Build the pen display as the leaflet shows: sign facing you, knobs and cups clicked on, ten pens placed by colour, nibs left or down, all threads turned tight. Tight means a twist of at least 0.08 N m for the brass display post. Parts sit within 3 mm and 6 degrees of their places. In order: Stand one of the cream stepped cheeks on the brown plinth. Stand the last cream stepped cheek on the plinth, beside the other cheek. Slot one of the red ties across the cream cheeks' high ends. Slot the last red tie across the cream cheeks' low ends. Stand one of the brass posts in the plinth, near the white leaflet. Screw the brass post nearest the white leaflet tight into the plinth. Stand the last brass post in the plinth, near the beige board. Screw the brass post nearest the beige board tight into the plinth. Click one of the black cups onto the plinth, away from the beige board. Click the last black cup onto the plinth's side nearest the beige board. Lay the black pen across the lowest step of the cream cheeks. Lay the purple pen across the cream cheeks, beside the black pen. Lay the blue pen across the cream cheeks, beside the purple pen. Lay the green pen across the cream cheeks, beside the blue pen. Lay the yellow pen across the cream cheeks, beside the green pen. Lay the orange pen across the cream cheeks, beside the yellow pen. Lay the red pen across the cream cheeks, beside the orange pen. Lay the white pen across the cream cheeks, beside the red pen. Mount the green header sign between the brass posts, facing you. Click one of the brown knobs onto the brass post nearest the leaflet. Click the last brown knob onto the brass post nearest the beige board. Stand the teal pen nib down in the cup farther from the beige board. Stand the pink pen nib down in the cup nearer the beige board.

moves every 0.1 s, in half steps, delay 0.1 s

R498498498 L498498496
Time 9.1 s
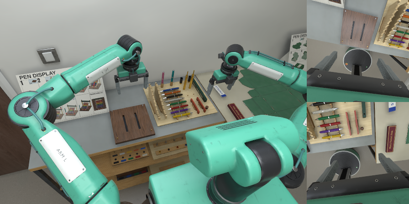C548 R589667417501600500595500532110e672625377 L482648399500600500595500531110e417607332

B500500505
B502501518
B503502535
L494500498 B504503550
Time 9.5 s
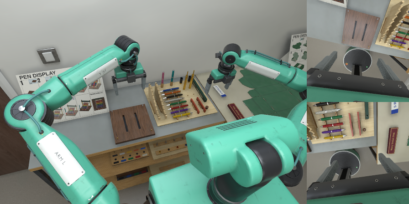C548 R586667418500600500594500534110e669625379 L479648397500600500595500533110e416607329

B505504561
B506505568
B506505567
R502498496 B505504561
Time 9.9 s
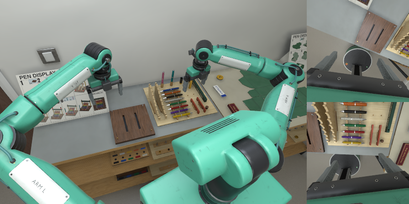C548 R558667424501600500587500549110e647625400 L456648385500600500588500548110e405607308

B504503552
B503502538
B502501520
hold
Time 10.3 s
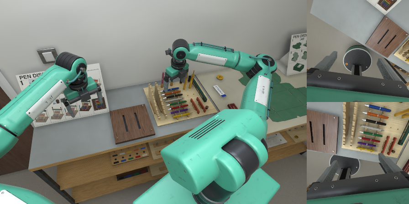C548 R532667424501600500578499562110e625625414 L437648370500600500579500561110e400607287

hold
hold
hold
hold
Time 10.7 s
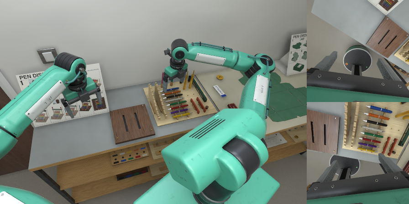C548 R532667425501600500578500562110e623625415 L437648370500600500579500562110e399607285

R488500504500504500460 L493498474
R478506513500510500460 L490498450
R461528523500518500460 L483498431
R447552532502522500460 L481498423
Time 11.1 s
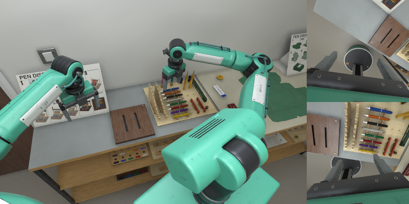C548 R529668427501600499581500558072e621625416 L436648364500600500579500561110e397607281

R443568538502526500460 L479498415
R441574540502526500500 L479500409e475512417
R443574538502526502500 L478498405e479510413
R447572536502524502500 L478498403e483514411
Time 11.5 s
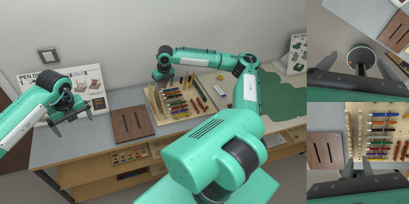C548 R516683435501600500590499543024e610628420 L431648347500600501579500562110e392609265

R457566532502520500500 L478498403e485522411
R465556523502516500500 L478498405e491522412
R479542515502510502500 L479498411
R490530506e486506503 L483498421
